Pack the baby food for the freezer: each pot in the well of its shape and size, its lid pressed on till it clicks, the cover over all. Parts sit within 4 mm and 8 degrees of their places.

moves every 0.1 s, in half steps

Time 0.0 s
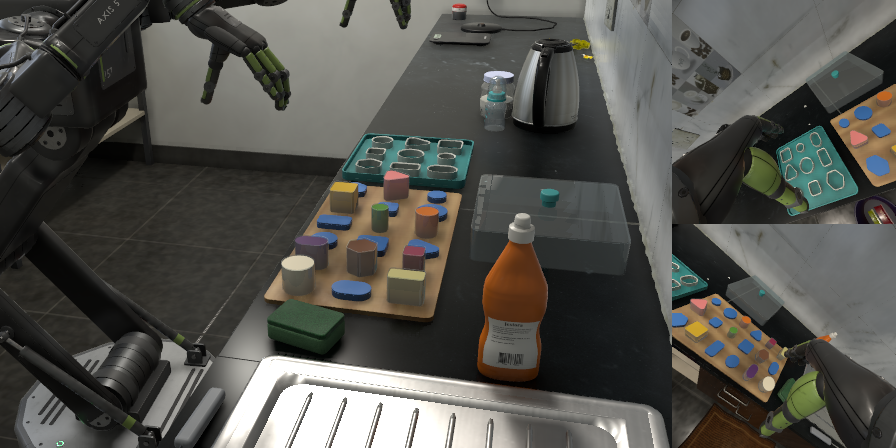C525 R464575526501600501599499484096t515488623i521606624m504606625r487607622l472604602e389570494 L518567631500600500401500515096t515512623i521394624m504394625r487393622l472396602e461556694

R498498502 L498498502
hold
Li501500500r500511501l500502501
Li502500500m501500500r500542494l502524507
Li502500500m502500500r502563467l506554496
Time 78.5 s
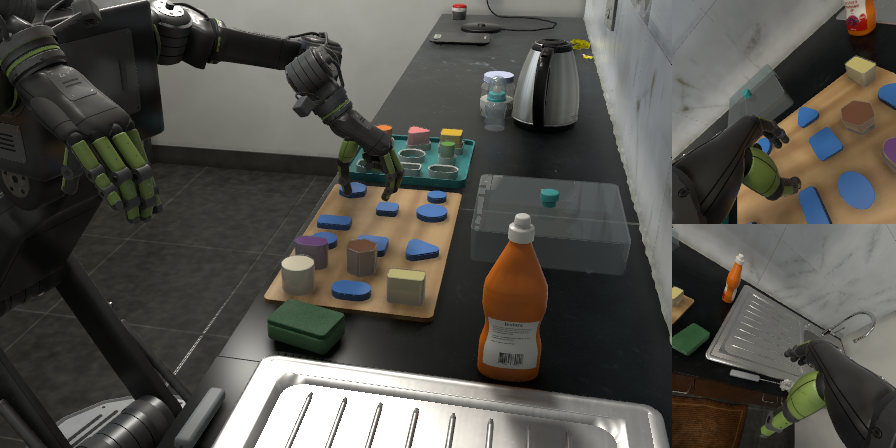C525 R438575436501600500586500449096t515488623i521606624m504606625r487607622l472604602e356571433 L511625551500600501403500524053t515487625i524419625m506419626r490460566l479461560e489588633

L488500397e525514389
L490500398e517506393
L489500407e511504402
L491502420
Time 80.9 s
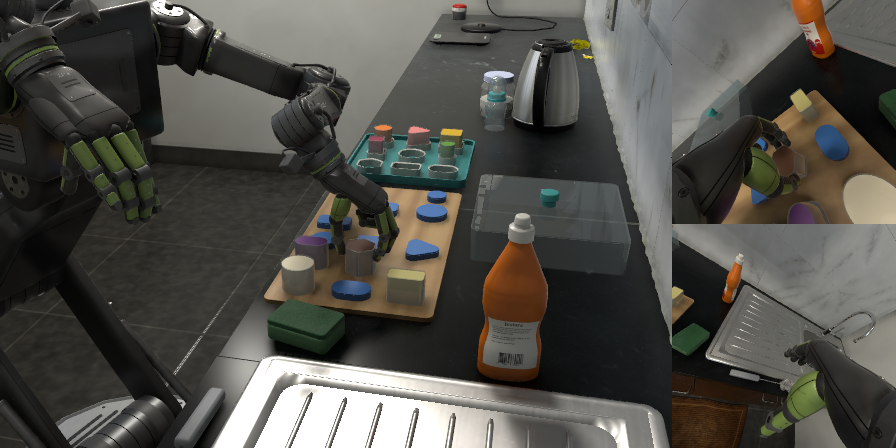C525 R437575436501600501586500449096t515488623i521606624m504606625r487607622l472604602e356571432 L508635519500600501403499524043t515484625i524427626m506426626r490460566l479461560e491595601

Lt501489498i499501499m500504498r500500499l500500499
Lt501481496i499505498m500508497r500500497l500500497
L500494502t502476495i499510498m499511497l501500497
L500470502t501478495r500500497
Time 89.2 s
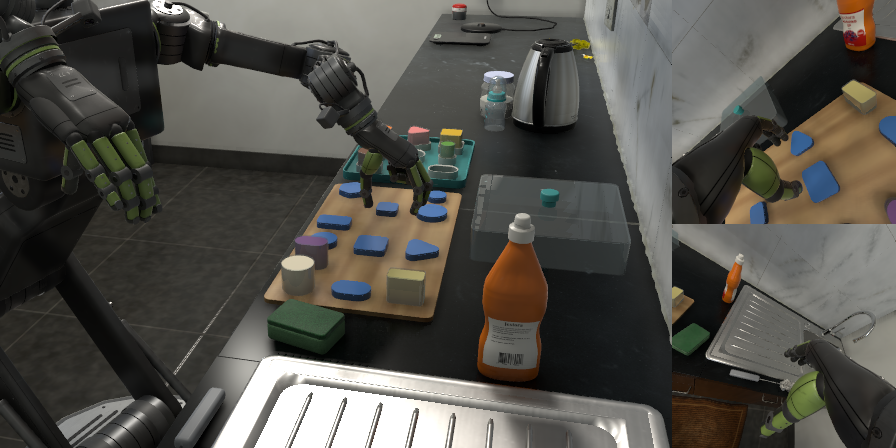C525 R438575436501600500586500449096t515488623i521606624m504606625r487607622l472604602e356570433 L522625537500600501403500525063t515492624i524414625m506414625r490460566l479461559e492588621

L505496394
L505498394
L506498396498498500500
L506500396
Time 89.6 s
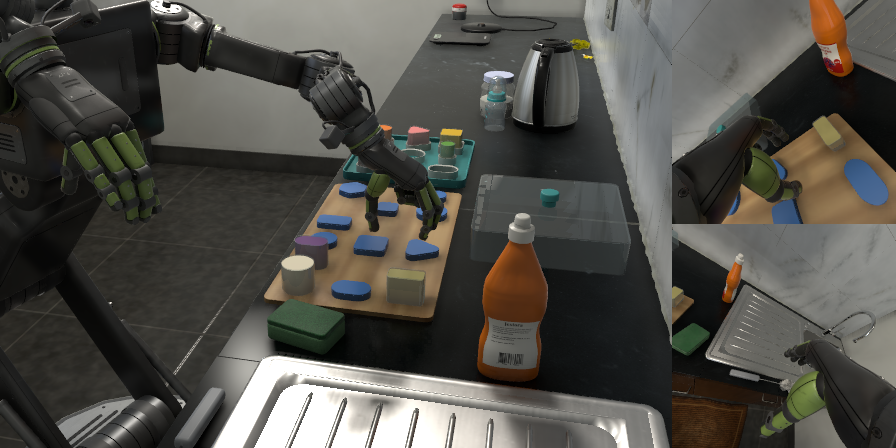C525 R437575436501600500586500449096t515488623i521606624m504606625r487607622l472604602e356571433 L523625513499600501403499524063t515492624i524414625m506414625r490460566l479461559e493588598

L505502404
L503502421
L504506441
L503510461
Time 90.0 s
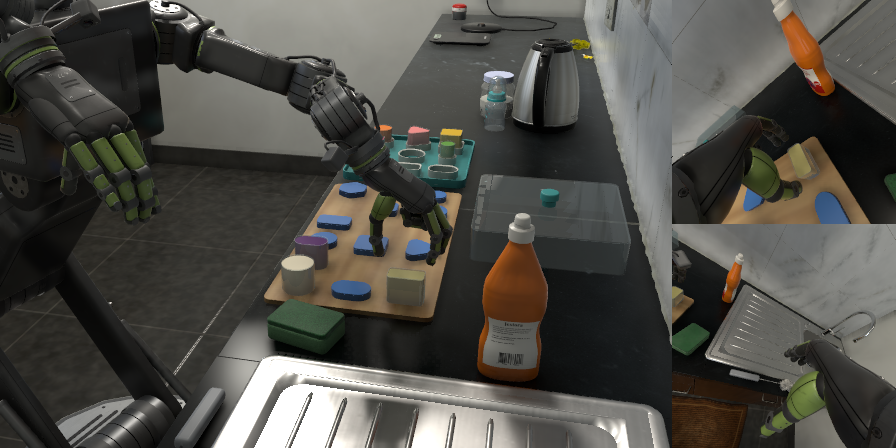C525 R437575436501600501586500449096t515488623i521606624m504606625r487607622l472604602e356571433 L524626497499600501403499524063t515492624i524414625m506414625r490460566l479461559e489587580

L501510482
hold
hold
hold
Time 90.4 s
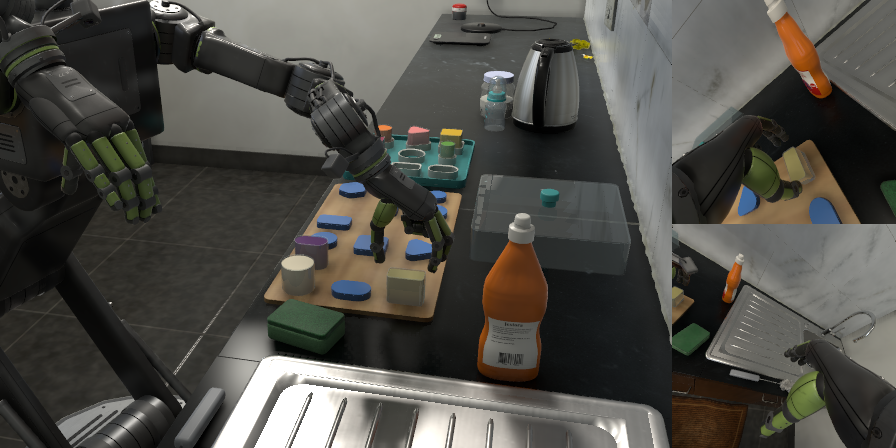C525 R438575436501600500586500449096t515488623i521606624m504606625r487607622l472604602e356571432 L524627495500600501403500524063t515492624i524414625m506414625r490460566l479461559e488587577

hold
hold
L499498504
hold
hold
L501498504
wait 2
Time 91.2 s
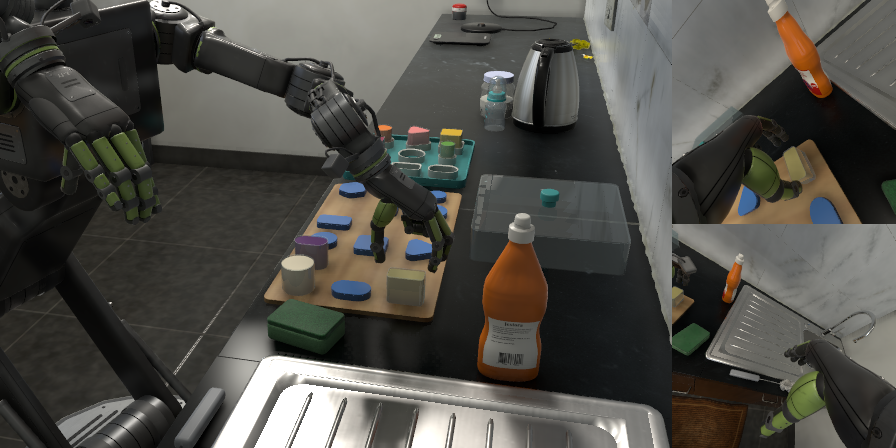C525 R437575436501600501586500449096t515488623i521606624m504606625r487607622l472604602e356571433 L524627496500600501403500524063t515492624i524414625m506414625r490460566l479461559e488587578

L498506502500498500500
L496516503
L496526501500498498500e496508499
L498530502e497506496
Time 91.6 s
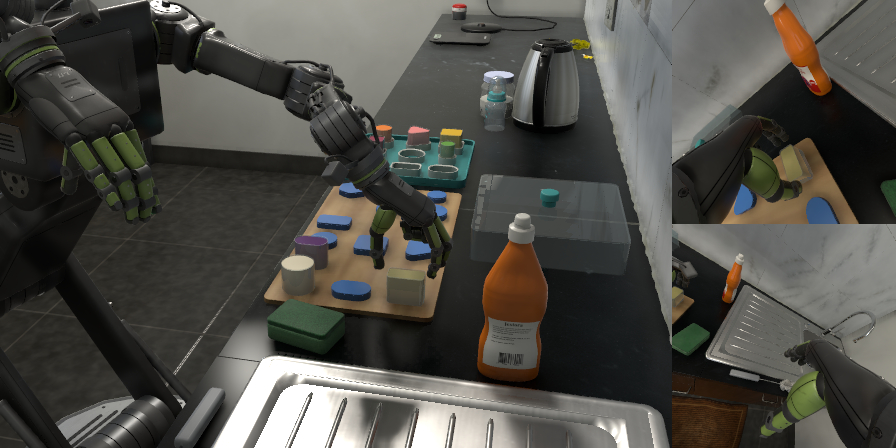C525 R437575436501600501586500449096t515488623i521606624m504606625r487607622l472604602e356571433 L524631496500600501403500523063t515492624i524414625m506414625r490460566l479461559e488589577

L500524502500500500500e495508497
L501516504
L498506502
hold
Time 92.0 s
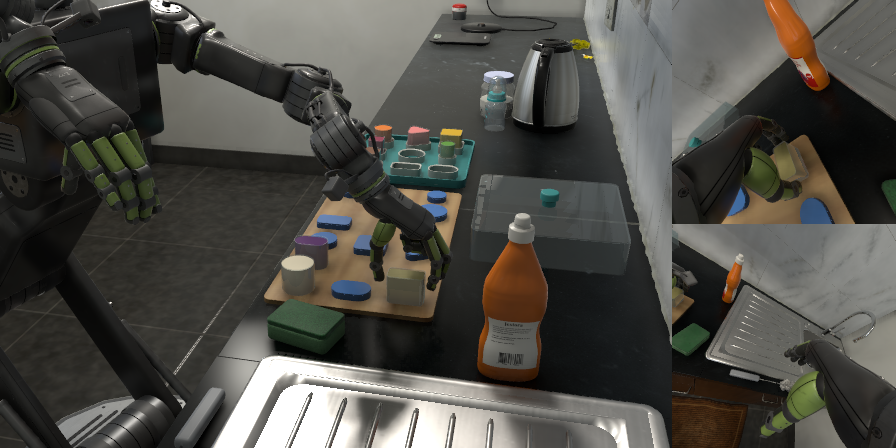C525 R438575436501600500586500449096t515488623i521606624m504606625r487607622l472604602e356570433 L524635496500600501403500523063t515492624i524414625m506414625r490460566l479461559e487590577

hold
Lt500493500i500506500m500506500
Lt501498500i500501500m500502500
Lt501492500i499504500m500503500r500500499l500500499
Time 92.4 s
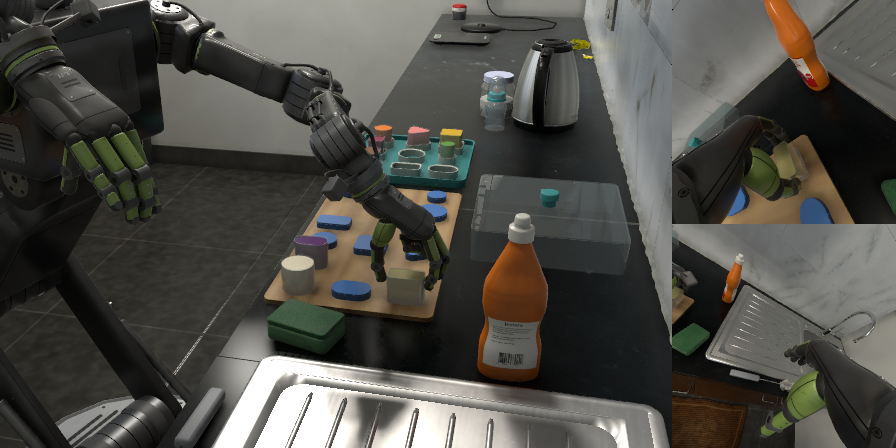C525 R437575436501600500586500449096t515488623i521606624m504606625r487607622l472604602e356570433 L524635495500600501403500523057t515489624i524417625m506417625r490460566l479461559e487590577

Lt501485498i499507499m500506499r500500497l500500497
Lt501478496i499511499m500510498l501500497
Li499510499m500510498r500500497
L501494504t501479496i499512499m500513498r500500497l501499498
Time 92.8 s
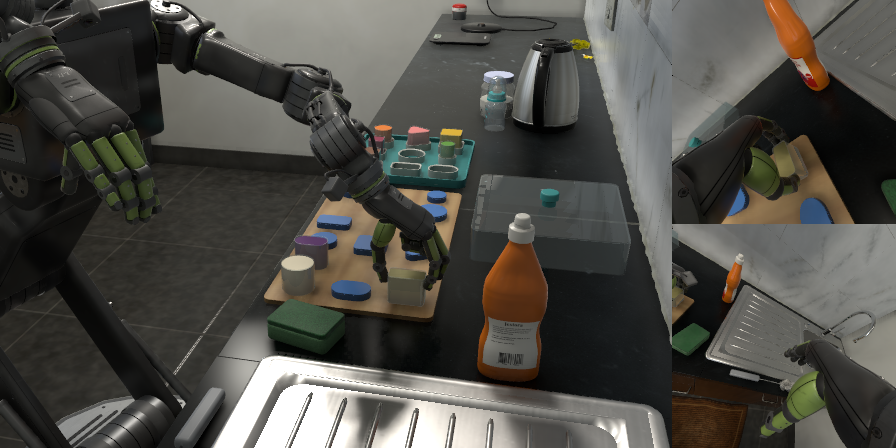C525 R437575436501600501586500449096t515488623i521606624m504606625r487607622l472604602e356570433 L524635495500600501403500523051t515484624i523419625m506418625r490460563l479461556e487590577

L501470504r500500497l500500498
L500446512m500512498r500500497l500500498
L502438542r500500497l500500498
L505446578
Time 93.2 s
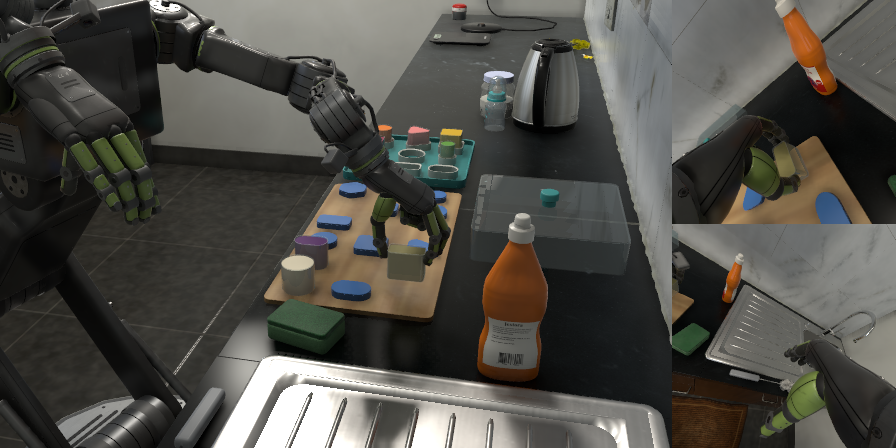C525 R437575436501600501586500449096t515488623i521606624m504606625r487607622l472604602e356570433 L524627499501600501403500523050t515485624i523420625m506419625r490460559l479460554e490587581

L510458600r500499498l500499498
L509470608e522492598
L508484612e514494603
L508492612r499499499l500499499e506496602
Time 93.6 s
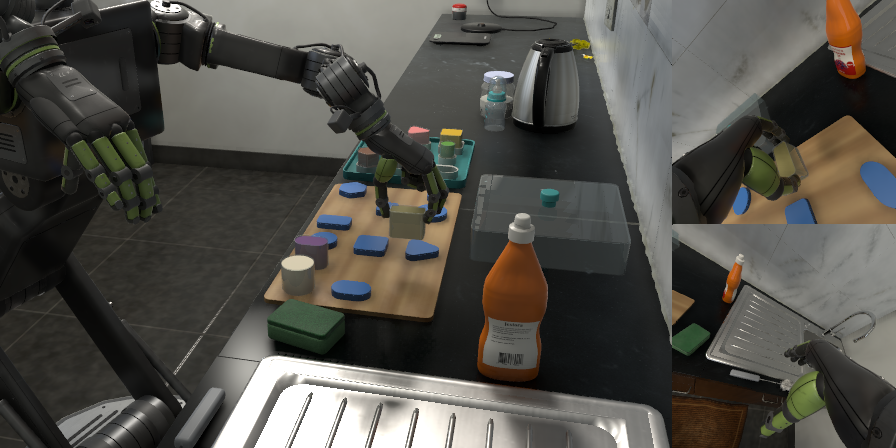C525 R438575436501600501586500450096t515488623i521606624m504606625r487607622l472604602e356571433 L526620524501600500403501523050t515485624i523420625m506419625r490459558l478459552e494586602

L510496612
L510500612
L510498612r500499499
L508498612
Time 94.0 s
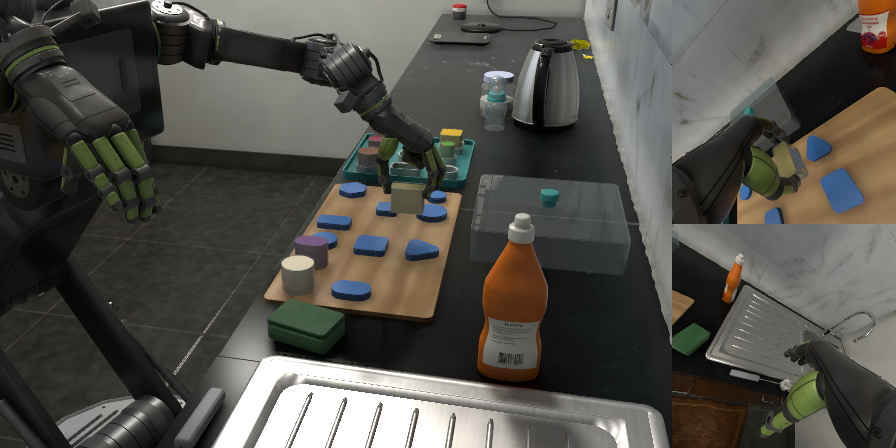C525 R438575436501600501586500449096t515488623i521606624m504606625r487607622l472604602e356571433 L528620547501600500403501523050t515485624i523420625m506419625r490458556l478458551e492586625

L508498612
L507498610
L510498612e455470599
L510498612500502500500
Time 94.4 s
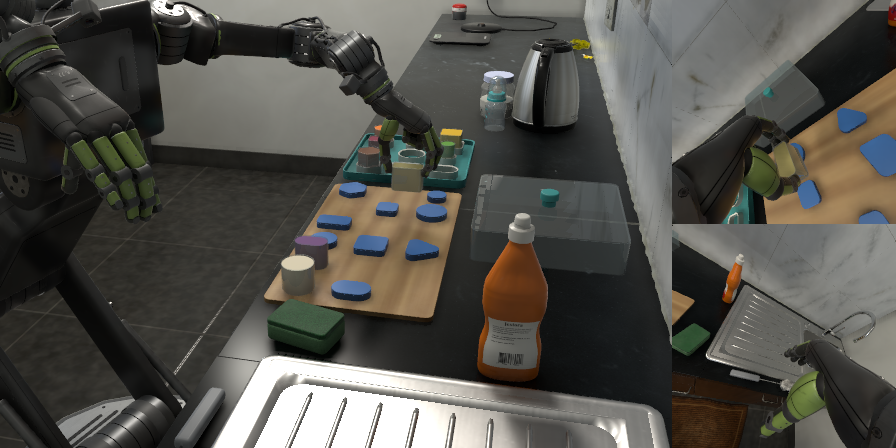C525 R438575436501600501586500449096t515488623i521606624m504606625r487607622l472604602e356571433 L530620571501600501403500523050t515485624i523420625m506419625r490458556l478458551e484582647

L507498610
L507498610
L507496608
L507496608
